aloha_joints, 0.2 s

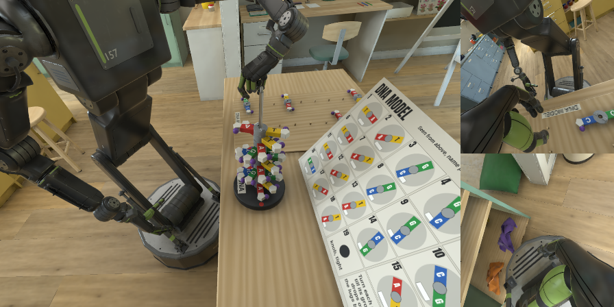R joints -34 18 -16 75 69 -20 40, 121 -144 545, 10 87 -48, 43 -47 -77, 96, tips 15 -12 123, 21 106 124, 4 106 125, -13 107 122, -28 104 102. L joints 82 63 -96 107 120 -82 -92, 323 246 936, -6 5 -100, 67 75 0, 30, tips 15 -24 125, 24 -70 126, 7 -69 125, -10 -40 66, -21 -39 60. Torso joints 461. Base. Camera 620 -331 1307, -41 57 -71, 85 52 -8
[1.428, 1.099, -1.684, 1.868, 2.097, -1.429, -1.605, 0.31, 0.015, -0.024, 0.125, 0.024, -0.070, 0.126, 0.007, -0.069, 0.125, -0.010, -0.040, 0.066, -0.021, -0.039, 0.060, -0.596, 0.315, -0.287, 1.314, 1.199, -0.342, 0.693, 1.00, 0.015, -0.012, 0.123, 0.021, 0.106, 0.124, 0.004, 0.106, 0.125, -0.013, 0.107, 0.122, -0.028, 0.104, 0.102, 0.461, 0.000, 0.000, 0.000]

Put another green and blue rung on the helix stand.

[1.359, 1.158, -1.716, 1.898, 2.017, -1.446, -1.751, 0.31, 0.015, -0.024, 0.125, 0.024, -0.070, 0.126, 0.007, -0.069, 0.125, -0.010, -0.041, 0.066, -0.021, -0.039, 0.060, -0.596, 0.315, -0.287, 1.314, 1.198, -0.342, 0.693, 1.00, 0.015, -0.012, 0.123, 0.021, 0.106, 0.124, 0.004, 0.106, 0.125, -0.013, 0.107, 0.122, -0.028, 0.104, 0.102, 0.461, 0.000, 0.000, 0.000]
